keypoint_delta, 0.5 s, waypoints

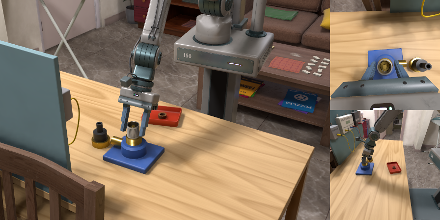R -86 688 1071, -18 91 -38, -90 0 44, 53. Base. Camera 787, 1 50 87, 100 -1 0

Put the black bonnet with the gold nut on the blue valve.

R500488502500500500500500500 B500500500
